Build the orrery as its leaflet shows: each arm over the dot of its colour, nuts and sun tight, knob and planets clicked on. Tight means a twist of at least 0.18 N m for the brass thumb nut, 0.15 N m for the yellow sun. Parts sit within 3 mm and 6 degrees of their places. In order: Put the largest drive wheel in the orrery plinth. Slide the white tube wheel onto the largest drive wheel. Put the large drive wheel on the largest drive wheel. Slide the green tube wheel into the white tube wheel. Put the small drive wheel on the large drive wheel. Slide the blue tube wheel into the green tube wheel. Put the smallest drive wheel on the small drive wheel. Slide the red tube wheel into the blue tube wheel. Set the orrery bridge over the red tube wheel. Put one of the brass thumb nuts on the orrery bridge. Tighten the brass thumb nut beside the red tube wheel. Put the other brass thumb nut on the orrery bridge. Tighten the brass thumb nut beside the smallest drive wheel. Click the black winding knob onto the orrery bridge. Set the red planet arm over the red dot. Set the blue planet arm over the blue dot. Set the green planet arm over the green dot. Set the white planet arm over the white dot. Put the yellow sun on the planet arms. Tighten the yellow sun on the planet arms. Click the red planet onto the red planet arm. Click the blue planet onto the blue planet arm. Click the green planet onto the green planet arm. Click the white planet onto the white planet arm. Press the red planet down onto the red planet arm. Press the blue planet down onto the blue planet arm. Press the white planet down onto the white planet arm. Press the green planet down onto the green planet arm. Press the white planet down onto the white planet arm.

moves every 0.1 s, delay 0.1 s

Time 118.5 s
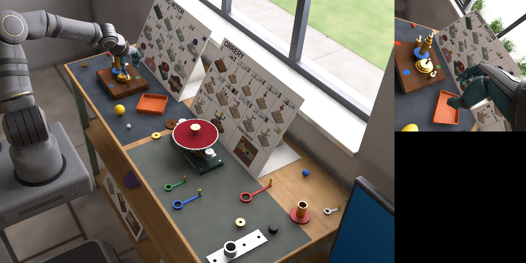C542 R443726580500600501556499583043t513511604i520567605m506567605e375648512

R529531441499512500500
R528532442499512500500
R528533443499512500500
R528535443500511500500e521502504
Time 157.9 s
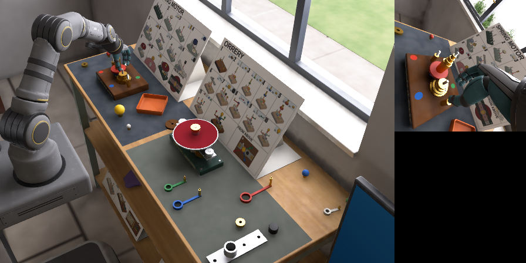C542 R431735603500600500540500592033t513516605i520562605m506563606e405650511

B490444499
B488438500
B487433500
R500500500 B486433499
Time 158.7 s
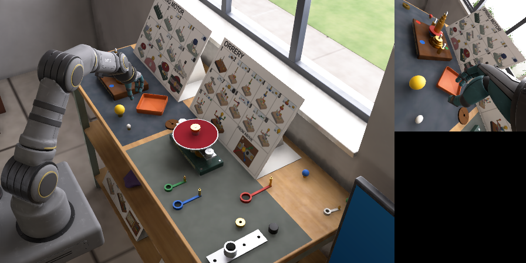C542 R449735555500600500540500592033t513516605i520562605m506563606e421650466

B495475500
B498488500
hold
hold
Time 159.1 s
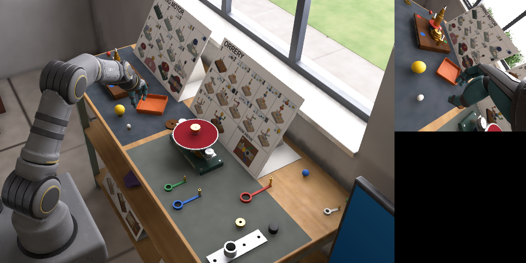C542 R452735547500600500540500592033t513516605i520562605m506563606e425650455

hold
hold
R505496491500499500500t500498500i500502500m500502500
R511493481500497500500t500493500i500507500m500507500
R520493464500495500500
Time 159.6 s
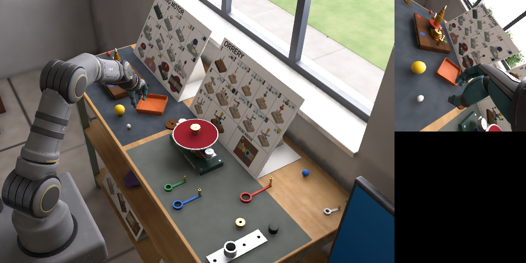C542 R452735547500600500540500592034t513516605i520563605m506563606e425650455

R527494451500492500500
R532498441500491500500
R535500436500490501500
R536502434500490501500
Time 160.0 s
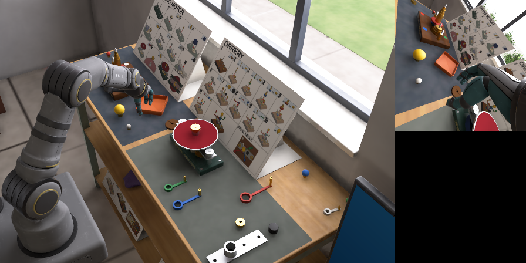C542 R459733534501600500534500594047t513510605i520569605m506570606e431645445

R536503433500490501500
R536504434500489500500
R536504434500489500500
R536504434500489500500
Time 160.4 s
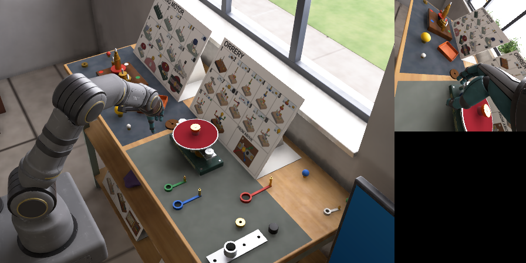C542 R470734513500600500523500597047t513509605i520569605m506570606e442644427

R536505434500490501500
R536506434500490501500
R536507434500490501500
R536507434500490501500
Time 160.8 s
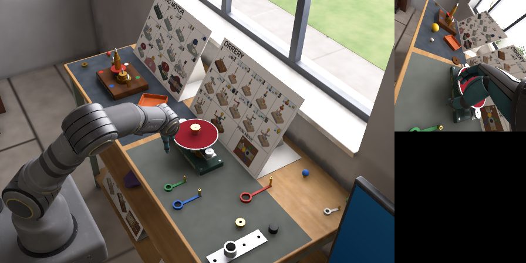C542 R480736495501600500513500599047t513509605i520569605m506570606e449648407

R536507434500490500500
R536508434500490500500
R536509434499489500500
R536510435499489500500
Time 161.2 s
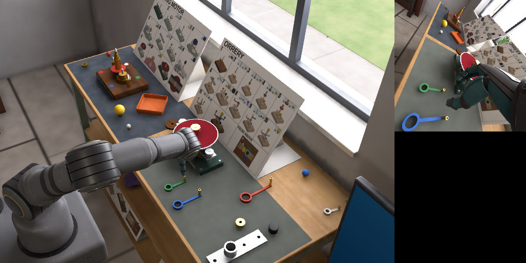C542 R493738471500600501501499600047t513509605i520569605m506570606e452656391

R536510435499490500500
R536510435500490500500
R535511435500490501500e505531479
R535512435500490501500e508533484
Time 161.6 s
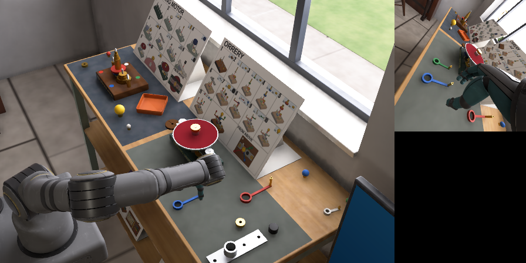C542 R505741451500600501489499599047t513509605i520569605m506570606e453665381

R535513436499490500500
R535514437499490500500
R533515440499491500500
R527516450499492500500
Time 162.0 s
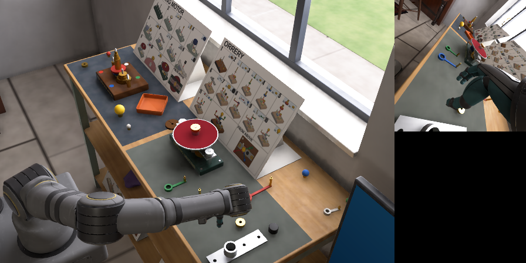C542 R516745430500600501478499597047t513509605i520569605m506570606e456675377

R520516463
R511512479499497500500
R506506490
hold
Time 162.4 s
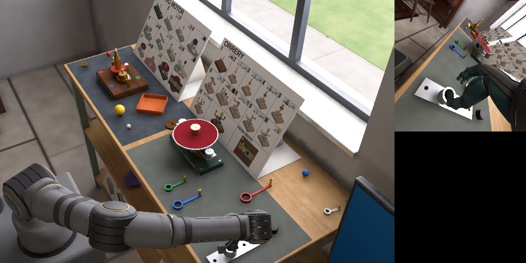C542 R523750416500600501471499596047t513509605i520569605m506570606e460683378

hold
R500500501
hold
hold
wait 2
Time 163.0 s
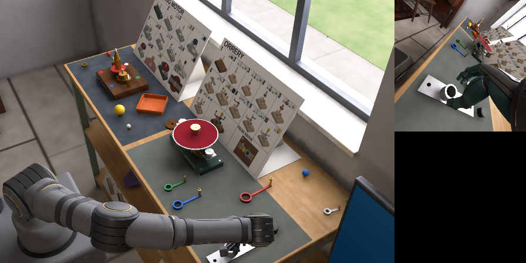C542 R524751415500600500471500596047t513509605i520569605m506570606e460684379

hold
hold
hold
R500500501
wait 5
R500506500
R500512500
R500517500
R500517500t500504500i500497500m500496499
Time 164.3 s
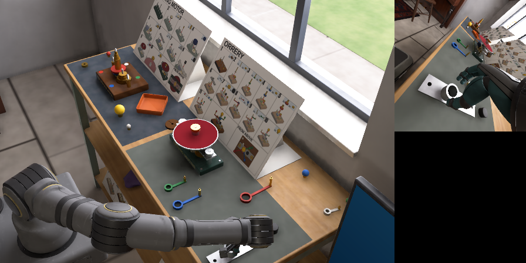C542 R524753415499600500470500596047t513509605i520569605m506570606e460685379

R500513500t500506500i500495500m500494499
R500508500i500495500
Rt500505500i500495500m500495500
Rt500504500i500495500m500496500
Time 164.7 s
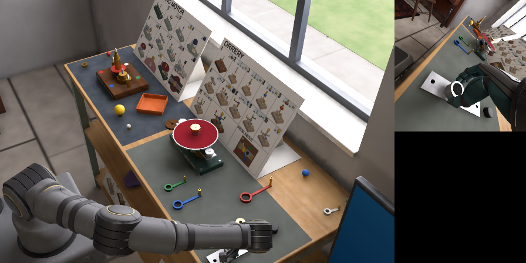C542 R524757415499600500471500596037t513515605i520564605m506564605e461687379

Rt500504500i500495500m500496500
Rt500499500i500495500m500495500
Rt500501499i499500500m499500500
Rt500509498i499497499m500498499
Rt501518496i499495498m500495498
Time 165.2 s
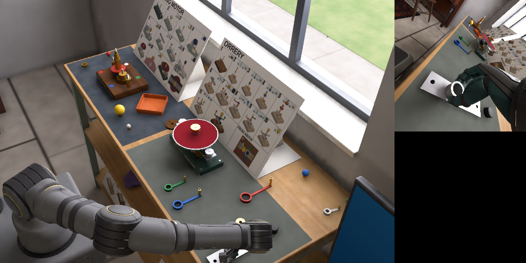C542 R524757415499600500471500596032t513515605i520559605m505560605e461687379

Rt502520495i499491498m500492497
hold
Ri499490498m500491497
R500495500
R500487500
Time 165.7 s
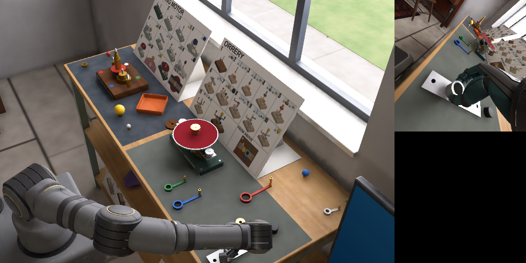C542 R524757415499600500471500596028t513519604i520560605m505560605e461687379

R499474502500501500500
R497461505500503500500
R495449509500506500500
R493441512500509500500e482465493
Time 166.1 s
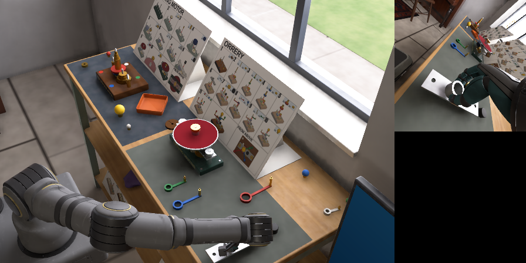C542 R523749416500600500472500596028t513519604i520560605m505560605e460683378

R492439514500511500500
R491440515500511500500
R492447514500510500500
R493458512500508500500
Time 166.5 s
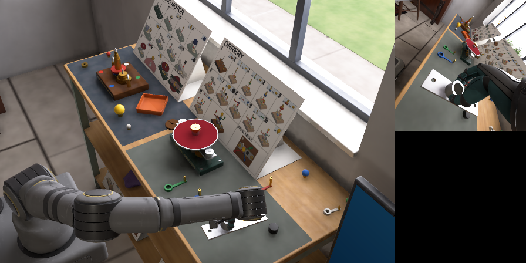C542 R521730420500600500483500599028t513519604i520559605m505560605e454672377

R495472509501506500500
R497484505
hold
hold
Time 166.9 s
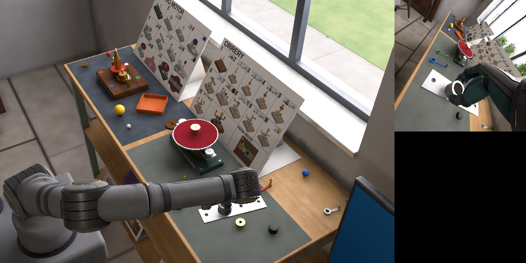C542 R519721423500600500490500599028t513519604i520559605m505560605e450665377

hold
hold
B500502500
B501509500
B503521500
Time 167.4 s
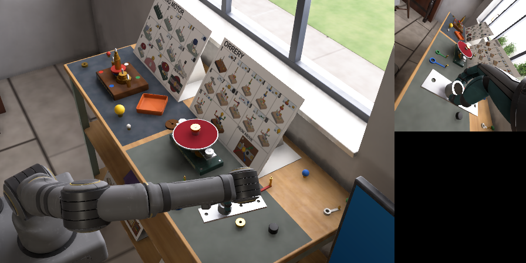C542 R519721423500600500490500599028t513519604i520559605m505560605e450665377

B505533500
B506543501
B507552501
B508560501
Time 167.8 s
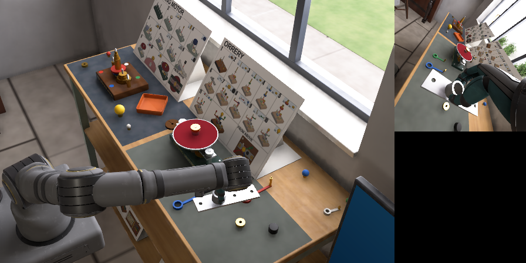C542 R515721434500600500490499599028t513519604i520559605m505560605e445665388

B509566500
B509570501
B510572501
B510573501
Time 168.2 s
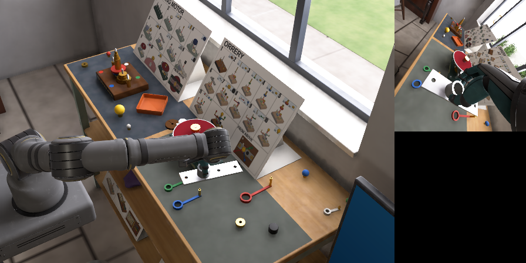C542 R505721457500600500490500599028t513519604i520559605m505560605e436665411

B510571500
B509568500
B508562501
B507555501
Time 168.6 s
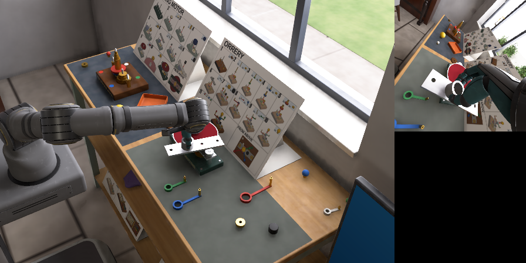C542 R493721484500600500489500599028t513519604i520559605m505560605e425665438

B506546501
R501500499 B505537500
B504526500
B502514500
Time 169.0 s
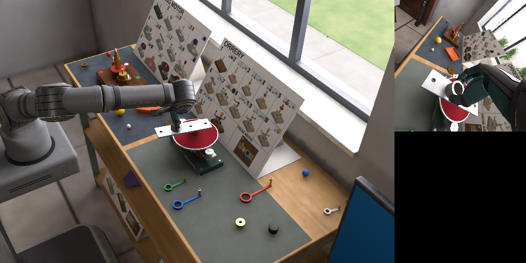C542 R486721501500600500489500599028t513519604i520559605m505560605e417665456

hold
hold
hold
hold
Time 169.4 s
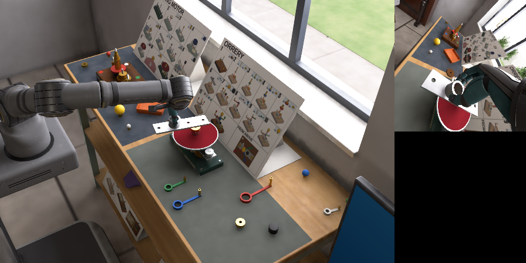C542 R484721506500600500489500599028t513519604i520559605m505560605e416665459

R499499502
R495497509500503500500t500517496
R490495519500507500500
R482492535500512499500
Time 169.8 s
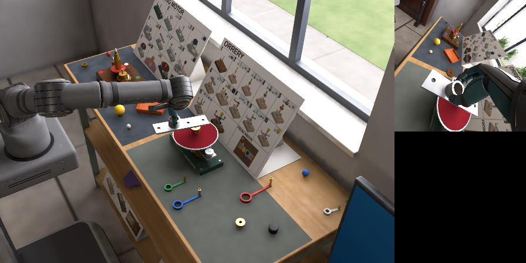C542 R484721506500600500489500599028t513519604i520559605m505560605e415665459

R475490548500516499500
R469490557500520498500
R467490562501521498500t503518496
R465491564501522498500
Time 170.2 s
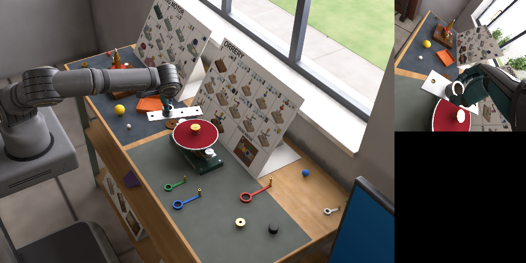C542 R478718519501600500505500600028t512518604i520559605m505560605e409656461

R465492565501522499500
R465493565500523499500
R465493565500523499500
R465493565500523498500
